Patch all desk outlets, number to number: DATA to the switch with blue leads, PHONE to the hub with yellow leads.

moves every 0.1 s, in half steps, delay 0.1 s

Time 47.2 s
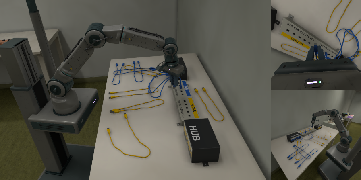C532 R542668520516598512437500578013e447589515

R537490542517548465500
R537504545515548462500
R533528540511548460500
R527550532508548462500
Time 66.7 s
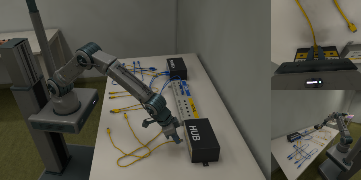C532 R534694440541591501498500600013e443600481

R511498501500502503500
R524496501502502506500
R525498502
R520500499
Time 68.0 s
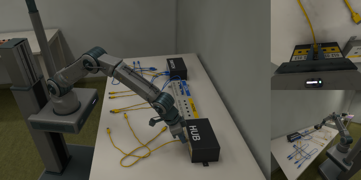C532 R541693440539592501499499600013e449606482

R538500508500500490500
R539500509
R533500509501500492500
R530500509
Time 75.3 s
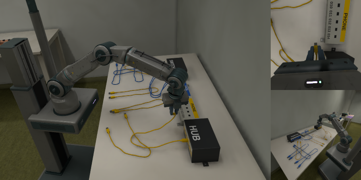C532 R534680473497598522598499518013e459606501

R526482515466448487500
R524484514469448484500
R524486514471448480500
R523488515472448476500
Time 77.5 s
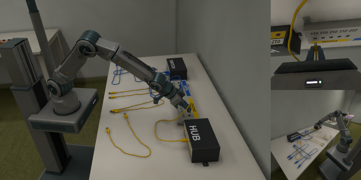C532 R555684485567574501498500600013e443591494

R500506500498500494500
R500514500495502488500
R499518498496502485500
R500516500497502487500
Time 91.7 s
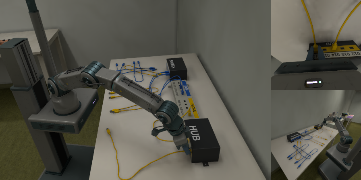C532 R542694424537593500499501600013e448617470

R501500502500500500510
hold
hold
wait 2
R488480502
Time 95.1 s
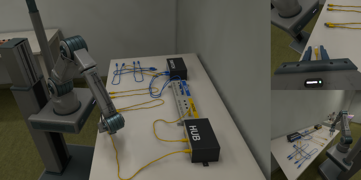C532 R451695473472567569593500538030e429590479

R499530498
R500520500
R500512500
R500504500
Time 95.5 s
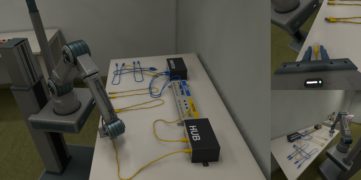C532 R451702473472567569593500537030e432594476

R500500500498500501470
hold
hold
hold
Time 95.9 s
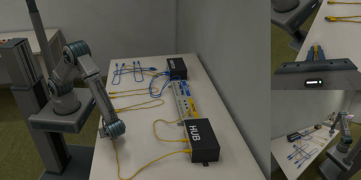C532 R451702473472567569593501537013e432594476

R503494500499500498500
R515466503497498497500
R534434506492492496500
R560412510480482491500
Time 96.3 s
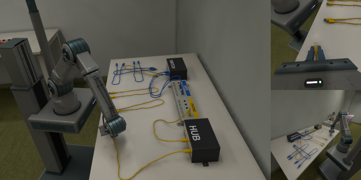C532 R453697473472569567592500538013e431592478

R588406515469474484500
R610420520464468478500
R623442523460464474500
R626460523459462469500
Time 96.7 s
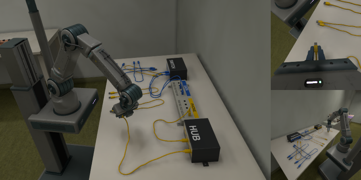C532 R473679476471585543582500557013e429582493

R624468524461460465500
R621472524464460463500
R619474524466460458500
R614476522470460455500
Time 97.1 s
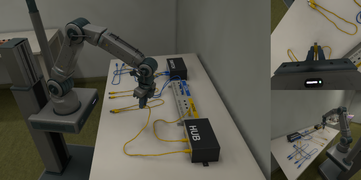C532 R500672482487599510562500578013e431579505

R612476522472460453500
R613476520476460452500
R614476522479458450500
R617480519483460449500
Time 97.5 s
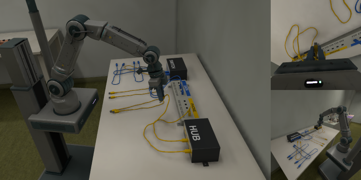C532 R524666487522597492537500593013e431577511

R617486519486462449500
R612516516492464452500
R600548514495466457500
R563578504497476468500
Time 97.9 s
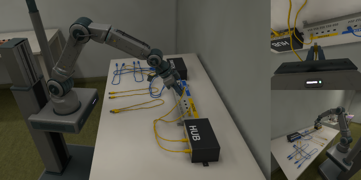C532 R549666492557582495509500600013e435580509

R526588500499486480500
R504578499501492489500
R500558497
R499532498500500500500
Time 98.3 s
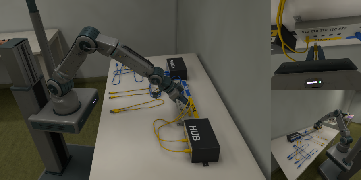C532 R555682492567574500499500600013e442589499

hold
hold
hold
hold
R499508498
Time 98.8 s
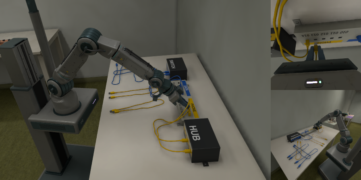C532 R555685492567574500500500600013e443590498

R497516500498500501500
R497520500
R498518501
R500522500498500501500
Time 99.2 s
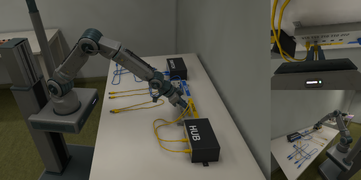C532 R554688492567574500500501600013e444591498

R500526500500500503500
R500522497
R500516497
hold
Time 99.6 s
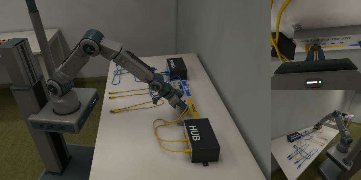C532 R554690492567574499500501600013e446592498

hold
R499524498499500506500
R500532500499500508500
R500540500500500510500
R499546498
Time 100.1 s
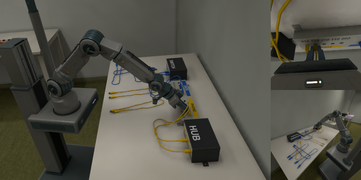C532 R554691493567575499500501600013e446593498

R499546498500500510500
R499546498
R499548498
R497544500
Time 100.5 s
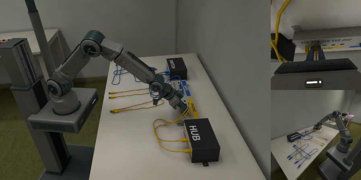C532 R555692492566575499500501600013e447594498

R497524500501500507500
R497506500500500503500
R496500498
hold
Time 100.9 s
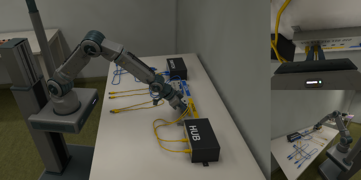C532 R555692492566575499500501600013e446593498

hold
R500500500500500500500
hold
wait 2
R500500500500500500510
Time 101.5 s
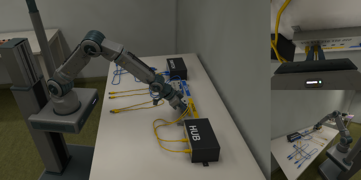C532 R555692492566575500499501600013e446593498

hold
hold
hold
R490490500
R469466500
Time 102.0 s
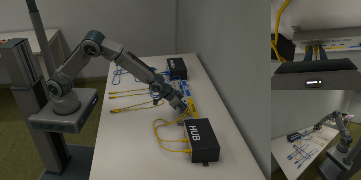C532 R555692492566575500499501600023e447593498

R450440500501506502500
R443420503500520503500
R445420509501532504507
R452436511501538504500
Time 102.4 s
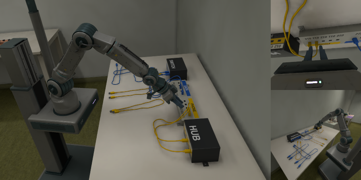C532 R546681492565576495506501600023e437583504

R455454506501542504500e470470605
R455468509501546504500e475482599
R451482510501550504500e480490592
R446492513504552505500e482496582
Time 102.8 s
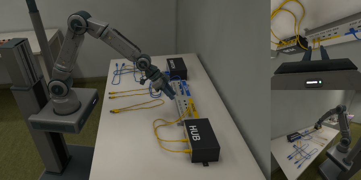C532 R535670495559578478535501594030e429575526

R441500513504556505500e485502580
R436504514504562505500e491506577
R436510514502564506500e498512569
R438512513504564505500
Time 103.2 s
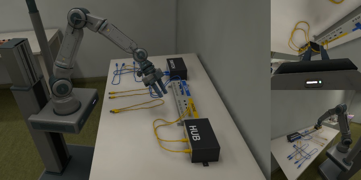C532 R522669498543581459570499572030e426575543

R439512514505564503500
R440510516505564503500
R442512514505564503500
R442512514506564501500
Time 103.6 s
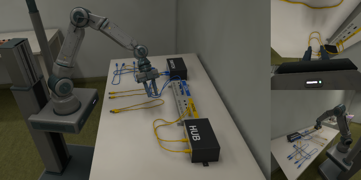C532 R509672501518583448595500532030e426578553

R441512513506564501500
R441512513506562501500
R441512513507562499500
R439510514507562499500
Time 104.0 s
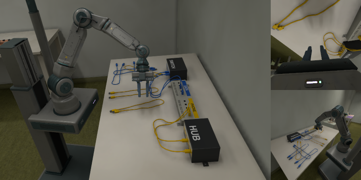C532 R496674504492586449599500485030e428580558

R437512515506562498500
R437514515506562498500
R435514515505564496500
R433518514505564496500
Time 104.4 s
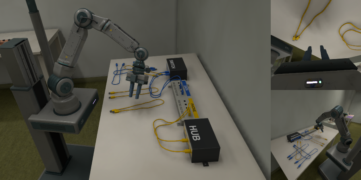C532 R483677507473588462581500442030e428581559

R432524515505562496500
R432532515503562495500
R436544517503560495500e504504507
R445554515503554495500e512512511
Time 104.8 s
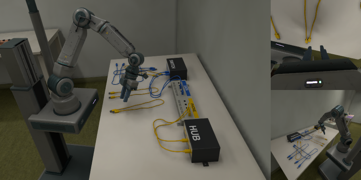C532 R468682510462590480545499411030e427580559

R461552509502534496500e515512508
R474540506500516497500
R487522503
R496508501
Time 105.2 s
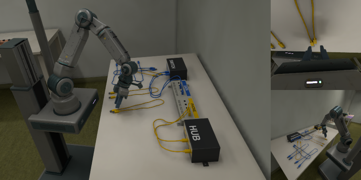C532 R459693512461592492519500402030e430582561

hold
hold
hold
R512510498501500502497
R523520499
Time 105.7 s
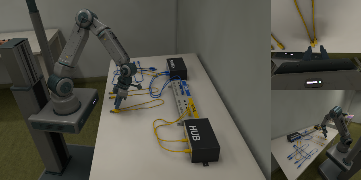C532 R458694513461592492518499402030e430583561

R528524500500498503500
R524522501
R516522500
R504524499
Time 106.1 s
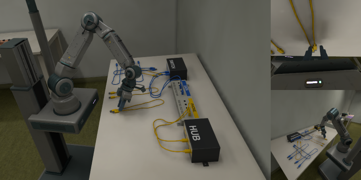C532 R464698513459591492519500402027e437588562

R500518500
R500510503
R497504513
R497502521
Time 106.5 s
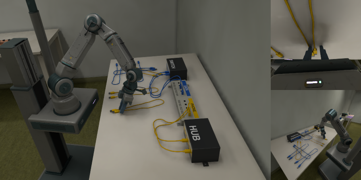C532 R464702513459591492519500402027e439590562

R497502518
R497502505
R489502496
R480504491
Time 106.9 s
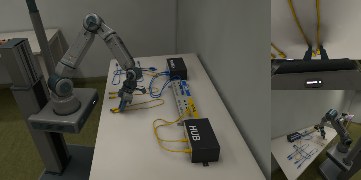C532 R464702516460591492519500402027e438590564

R474504488
R474506485
R483506488
R491506495
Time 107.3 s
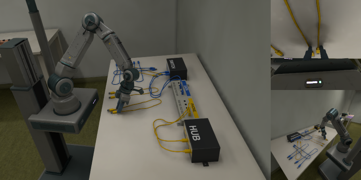C532 R460702514460591492519500402027e436588563

hold
hold
hold
R478506495
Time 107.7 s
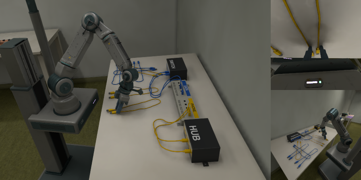C532 R459702513460591492519500402027e436588562

R462506492
R468506493
R485506497501500502473
hold
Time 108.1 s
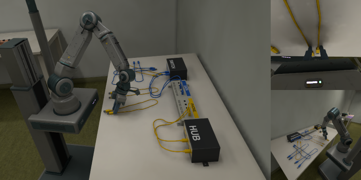C532 R455702512460591492519500402027e434586562

hold
R494506499
hold
hold
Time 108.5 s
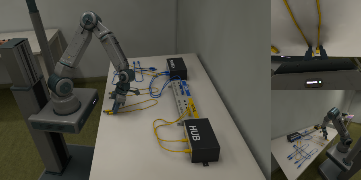C532 R454702512459591492520500402012e435586562

R496504498
R496494498
R496482498
R497466500
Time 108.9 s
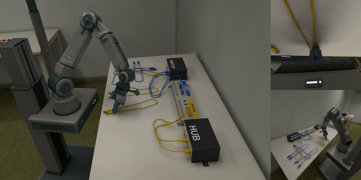C532 R454702512459591492519500402002e434586561

R500460500
R500474500
hold
hold
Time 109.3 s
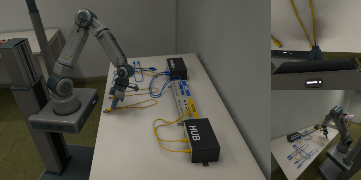C532 R454695512460591492519500402002e429582560

hold
R500488500500500500538
R500478500
R500478500
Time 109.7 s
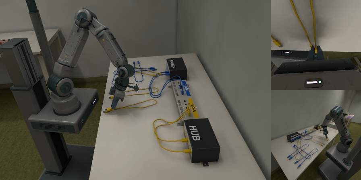C532 R454694512459591492519500402024e428582560

R499482498
R499490498
hold
hold
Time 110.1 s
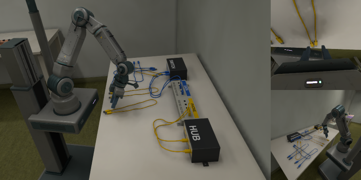C532 R454690512459591492519500402040e425580560

hold
R500500500
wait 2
R494516499499504498477
R489532499499508498500
